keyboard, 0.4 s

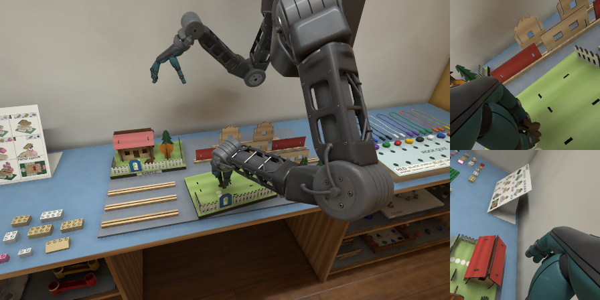R -220 348 991, 0 100 0, -100 0 9, 96, tips 15 -12 123, 21 106 124, 4 106 125, -13 107 122. L 0 612 691, 1 100 -1, 27 -1 -96, 0, tips 16 -41 124, 21 -55 124, 4 -55 123, -10 -40 67. Base. Camera 705, 0 57 82, 100 0 0

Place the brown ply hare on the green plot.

L> d34 f21 w3
